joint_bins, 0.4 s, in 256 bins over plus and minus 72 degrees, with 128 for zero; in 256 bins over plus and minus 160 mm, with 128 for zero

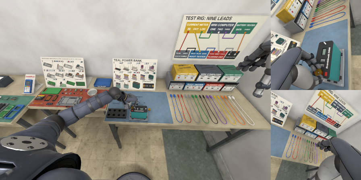R joints 113 53 -69 120 -93 102 -114, 444 -193 560, 0 0 -100, 100 0 0, 96, tips 15 -12 123, 21 106 124, 4 106 125, -13 107 122, -28 104 102. L joints 26 43 -39 101 49 -58 0, 524 197 123, -1 1 -100, -80 59 1, 15, tips 16 -31 124, 24 -60 125, 7 -61 124, -10 -41 60, -21 -41 54. Torso joints 879. Base. Camera 125 27 740, 66 24 -71, 34 -94 0

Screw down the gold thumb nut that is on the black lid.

128 128 128 128 128 128 128 255 128 128 128 128 128 128 128 128 128 128 128 128 128 128 128 155 126 107 96 190 111 30 1 127 128 127 128 128 128 128 128 128 128 128 129 128 128 128 129 128 128 128
